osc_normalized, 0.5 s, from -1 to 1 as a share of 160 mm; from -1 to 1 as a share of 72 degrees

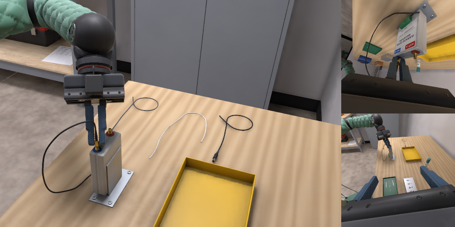R 618 -123 296, 19 87 -46, 97 -11 21, 110. L 629 290 134, 29 -64 -71, 91 41 0, 8. Camera 877 -197 553, -18 81 -55, 97 26 6

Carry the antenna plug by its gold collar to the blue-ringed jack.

[0.000, 0.001, 0.000, 0.000, 0.000, 0.000, -1.00, 0.000, 0.000, -0.012, 0.000, 0.001, -0.014, 0.99]
